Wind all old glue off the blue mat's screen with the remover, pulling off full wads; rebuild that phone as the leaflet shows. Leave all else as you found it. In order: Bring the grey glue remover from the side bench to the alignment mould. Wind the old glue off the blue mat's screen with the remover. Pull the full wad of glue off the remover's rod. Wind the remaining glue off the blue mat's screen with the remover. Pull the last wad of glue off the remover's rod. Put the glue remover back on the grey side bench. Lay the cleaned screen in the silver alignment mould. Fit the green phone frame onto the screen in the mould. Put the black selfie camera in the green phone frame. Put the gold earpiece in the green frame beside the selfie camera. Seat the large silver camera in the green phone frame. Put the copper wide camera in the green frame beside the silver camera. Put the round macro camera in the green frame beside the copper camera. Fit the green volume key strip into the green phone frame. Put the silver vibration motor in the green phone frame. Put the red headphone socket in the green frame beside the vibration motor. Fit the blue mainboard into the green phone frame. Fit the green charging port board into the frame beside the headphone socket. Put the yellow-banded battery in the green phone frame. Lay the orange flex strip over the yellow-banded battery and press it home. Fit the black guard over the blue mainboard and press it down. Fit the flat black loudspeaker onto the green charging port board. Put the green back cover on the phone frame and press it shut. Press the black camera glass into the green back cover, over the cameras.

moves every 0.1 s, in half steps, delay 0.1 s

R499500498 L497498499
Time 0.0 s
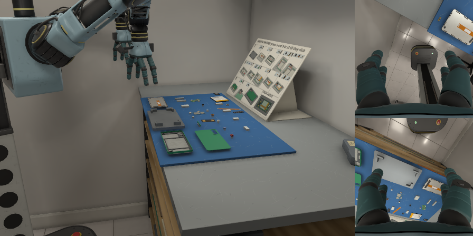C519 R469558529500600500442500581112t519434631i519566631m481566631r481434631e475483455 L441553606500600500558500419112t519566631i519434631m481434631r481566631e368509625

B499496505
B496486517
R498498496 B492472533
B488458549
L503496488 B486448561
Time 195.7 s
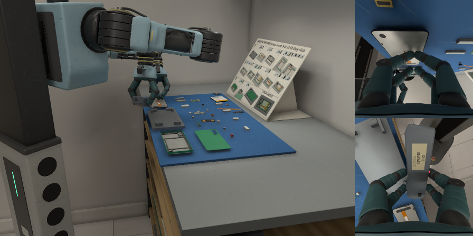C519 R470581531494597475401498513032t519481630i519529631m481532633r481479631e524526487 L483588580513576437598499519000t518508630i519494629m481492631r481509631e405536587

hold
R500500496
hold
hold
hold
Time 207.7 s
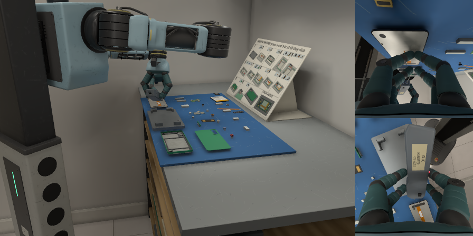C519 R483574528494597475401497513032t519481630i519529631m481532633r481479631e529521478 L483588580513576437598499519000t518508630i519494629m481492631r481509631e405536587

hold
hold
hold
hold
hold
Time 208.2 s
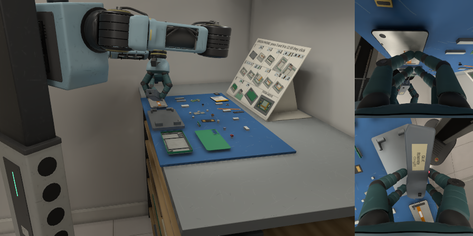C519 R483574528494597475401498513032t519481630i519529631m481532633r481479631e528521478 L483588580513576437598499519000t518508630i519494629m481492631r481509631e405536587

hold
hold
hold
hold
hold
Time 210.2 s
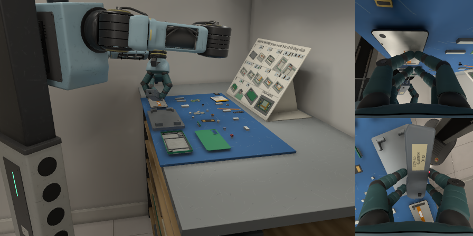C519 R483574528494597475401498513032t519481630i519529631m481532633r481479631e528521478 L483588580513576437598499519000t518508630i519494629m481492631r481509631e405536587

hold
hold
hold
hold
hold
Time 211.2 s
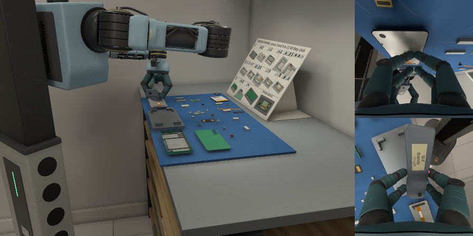C519 R483574528494597475401498513032t519481630i519529631m481532633r481479631e528521478 L483588580513576437598499519000t518508630i519494629m481492631r481509631e405536587

hold
hold
hold
hold
hold
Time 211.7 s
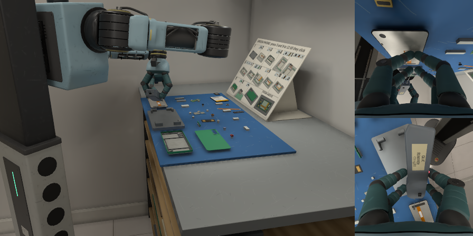C519 R483574528494597475401498513032t519481630i519529631m481532633r481479631e528521478 L483588580513576437598499519000t518508630i519494629m481492631r481509631e405536587

hold
hold
hold
hold
hold
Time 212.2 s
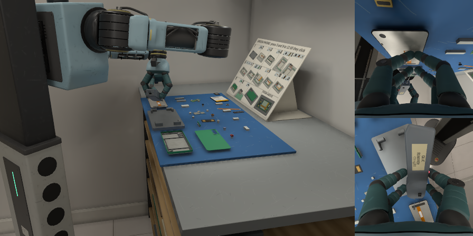C519 R483574528494597475401498513032t519481630i519529631m481532633r481479631e528521478 L483588580513576437598499519000t518508630i519494629m481492631r481509631e405536587

hold
hold
hold
hold
hold
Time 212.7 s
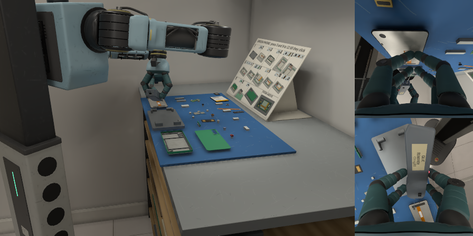C519 R483574528494597475401498513032t519481630i519529631m481532633r481479631e528521478 L483588580513576437598499519000t518508630i519494629m481492631r481509631e405536587

hold
hold
hold
hold
R480502500
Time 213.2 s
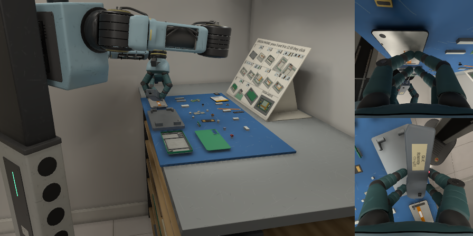C519 R483574528494597475401498513032t519481630i519529631m481532633r481479631e528521478 L483588580513576437598499519000t518508630i519494629m481492631r481509631e405536587

R461504505
R435508517
R425508533
R434506558
R452502580
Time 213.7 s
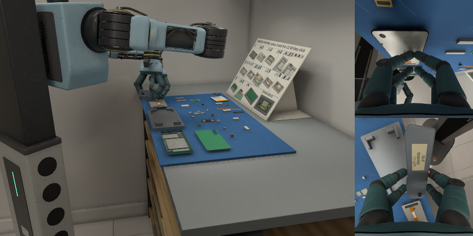C519 R475575530495597475401498513032t519481630i519529631m481532633r481479631e526522485 L483588580513577437598499519000t518508630i519494629m481492631r481509631e405536587

R468500597
R475500602
R479506596
R479512583e450494557
R485520558
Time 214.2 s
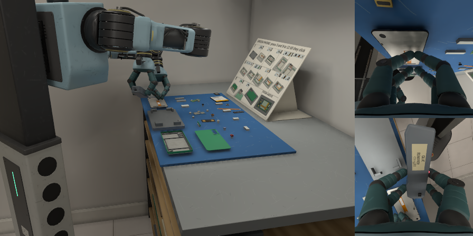C519 R467576548494596474401498513032t519481630i519529631m481532633r481479631e515523501 L483588580513576437598499519000t518508630i519494629m481492631r481509631e405536587

R491524533
R497522512
R499516503
hold
R499502498
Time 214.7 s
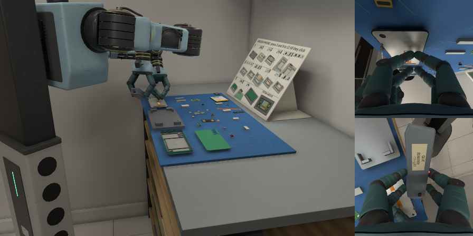C519 R465580556494597475401498513032t519481630i519529631m481532633r481479631e510524506 L483588580513576437598499519000t518508630i519494629m481492631r481509631e404536587

hold
hold
hold
hold
hold
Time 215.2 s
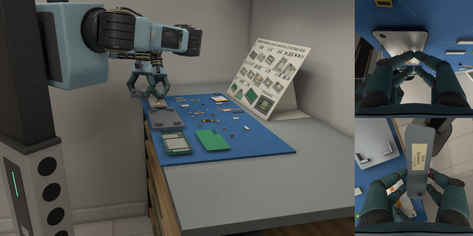C519 R465581556494597475401498513032t519481630i519529631m481532633r481479631e510524506 L483588580513576437598499519000t518508630i519494629m481492631r481509631e404536587

hold
hold
hold
hold
hold
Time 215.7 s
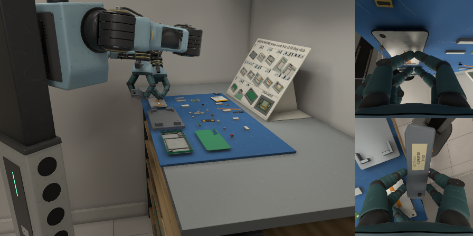C519 R465581556494597475401498513032t519481630i519529631m481532633r481479631e510524506 L483588580513576437598499519000t518508630i519494629m481492631r481509631e404536587

hold
hold
hold
hold
hold
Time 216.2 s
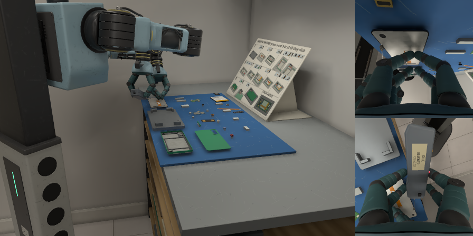C519 R465581556494597475401498513032t519481630i519529631m481532633r481479631e510524506 L483588580513576437598499519000t518508630i519494629m481492631r481509631e404536587

hold
hold
hold
hold
hold
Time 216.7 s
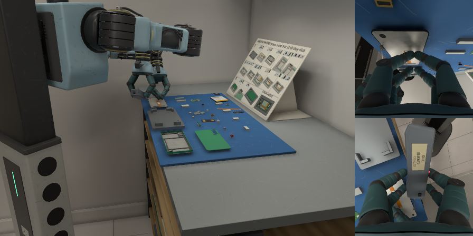C519 R465581556494597475401498513032t519481630i519529631m481532633r481479631e510524506 L483588580513576437598499519000t518508630i519494629m481492631r481509631e404536587

hold
hold
hold
hold
hold
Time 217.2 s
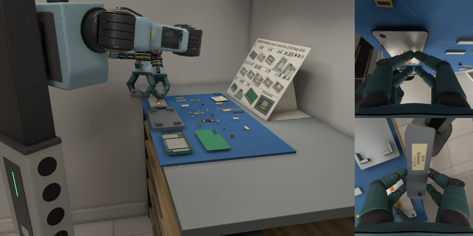C519 R465581556494597475401498513032t519481630i519529631m481532633r481479631e510524506 L483588580513576437598499519000t518508630i519494629m481492631r481509631e404536587

hold
hold
hold
hold
hold
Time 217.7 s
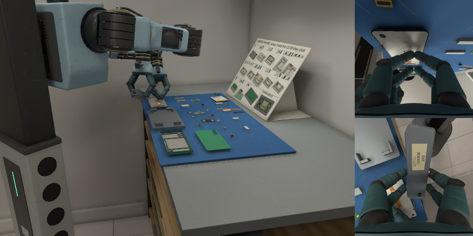C519 R465581556494597475401498513032t519481630i519529631m481532633r481479631e510524506 L483588580513576437598499519000t518508630i519494629m481492631r481509631e404536587

hold
hold
hold
hold
hold
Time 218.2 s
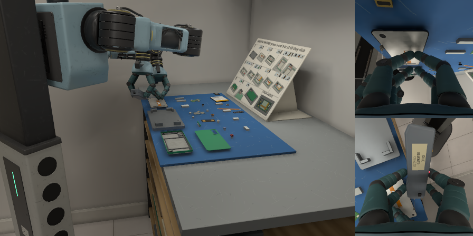C519 R465581556494597475401498513032t519481630i519529631m481532633r481479631e510524506 L483588580513576437598499519000t518508630i519494629m481492631r481509631e404536587

hold
hold
hold
hold
hold
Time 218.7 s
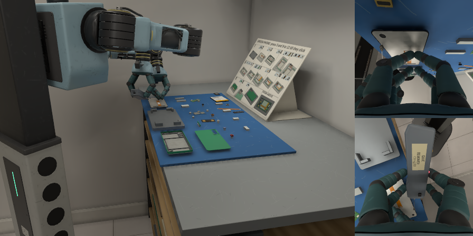C519 R465581556494597475401498513032t519481630i519529631m481532633r481479631e510524506 L483588580513576437598499519000t518508630i519494629m481492631r481509631e404536587

hold
hold
R501500497
hold
R500500496
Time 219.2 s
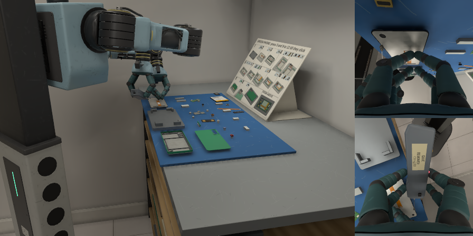C519 R465581556494597475401498513032t519481630i519529631m481532633r481479631e510524506 L483588580513576437598499519000t518508630i519494629m481492631r481509631e404536587

R501498493
R512494470
R522490448
R526490439
R522490443
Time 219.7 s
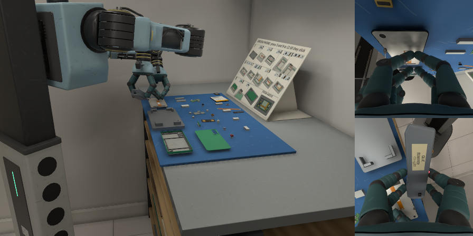C519 R467580552495597476401498513032t519481630i519529631m481532633r481479631e513524503 L483588580513576437598499519000t518508630i519494629m481492631r481509631e404536587

R518494454
R516496459
R517498461
R516500459
R516500459
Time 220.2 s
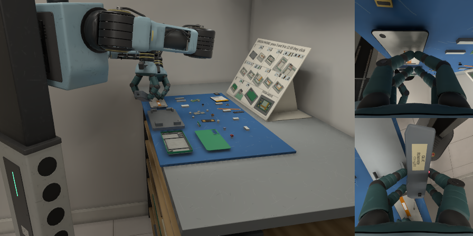C519 R471579543494597476401498513032t519481630i519529631m481532633r481479631e520524495 L483588580513576437598499519000t518508630i519494629m481492631r481509631e404536587

R514500460
R515498462
R515498462
R515498462
R517500461
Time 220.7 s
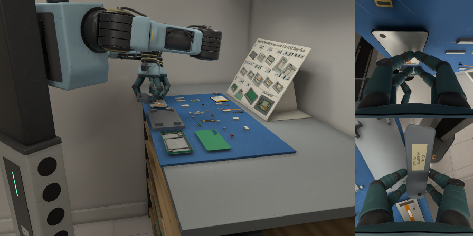C519 R474579535494597476401498513032t519481630i519529631m481532633r481479631e524524488 L483588580513576437598499519000t518508630i519494629m481492631r481509631e404536587

R515504462
R515506462
R509508472e509496478
R505508482
hold
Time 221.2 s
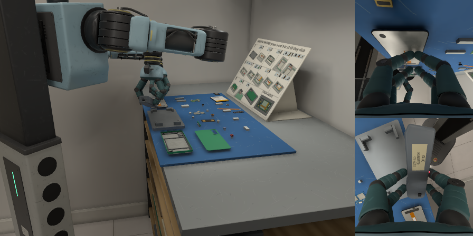C519 R477580527494597476401498513032t519481630i519529631m481532633r481479631e527524480 L483588580513576437598499519000t518508630i519494629m481492631r481509631e404536587

hold
hold
hold
hold
hold
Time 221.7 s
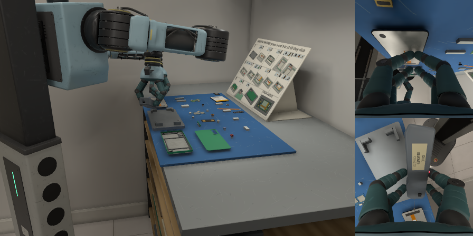C519 R477581526494597475401498513032t519481630i519529631m481532633r481479631e527524480 L483588580513576437598499519000t518508630i519494629m481492631r481509631e405536587

hold
hold
hold
hold
hold
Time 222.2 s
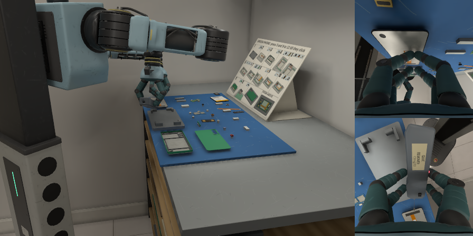C519 R477581526494597475401498513032t519481630i519529631m481532633r481479631e527524480 L483588580513576437598499519000t518508630i519494629m481492631r481509631e405536587

hold
hold
hold
hold
hold
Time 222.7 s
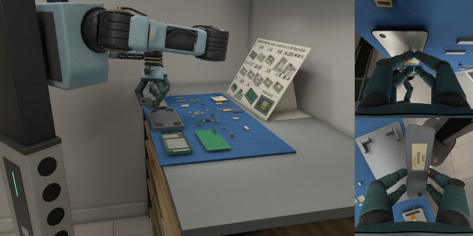C519 R477581526494597475401498513032t519481630i519529631m481532633r481479631e527524480 L483588580513576437598499519000t518508630i519494629m481492631r481509631e405536587

hold
hold
hold
hold
hold
